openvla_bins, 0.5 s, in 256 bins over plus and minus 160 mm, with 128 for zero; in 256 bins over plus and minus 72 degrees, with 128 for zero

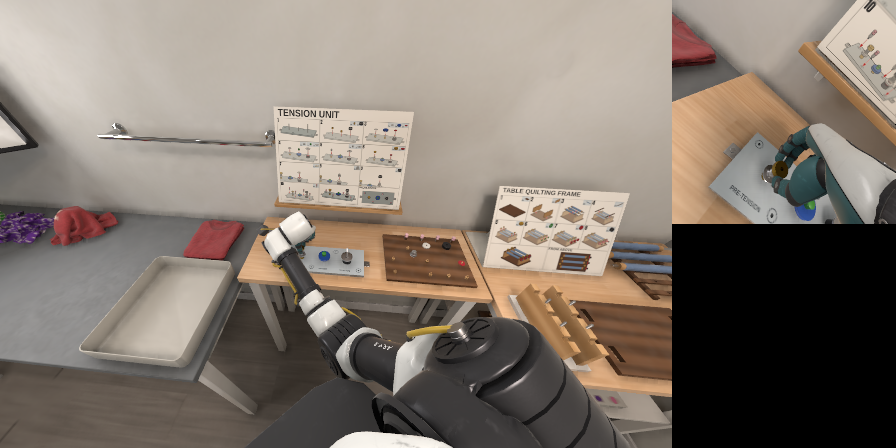R -128 85 815, -2 74 67, -4 -67 74, 17, tips 14 30 124, 24 62 125, 6 61 125, -10 40 60, -21 39 54. Base. Head -37 41. Camera 1483, 1 -74 -67

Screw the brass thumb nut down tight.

128 128 128 127 195 189 7 128 128 128 128 128 128 128 128 128 128 129 127 127 129 126 128 128 128 128 128
